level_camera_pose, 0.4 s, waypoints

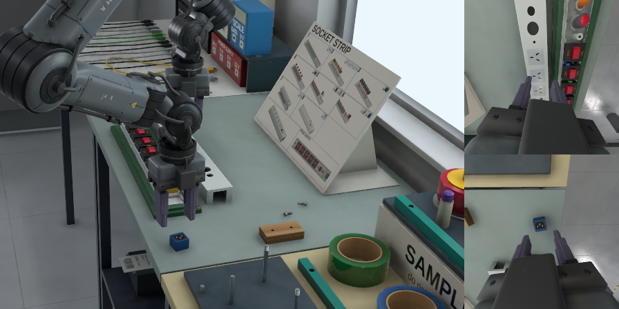R -70 724 1196, 0 100 0, -87 0 -50, 48. L -70 679 1527, 0 100 0, -99 0 -13, 41. Base. Camera 786, 2 44 90, 100 -5 0
R483681549500600500413500450048 L483670632500600500401500487041 B500500500

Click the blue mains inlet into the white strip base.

R483693549500600500413500450048
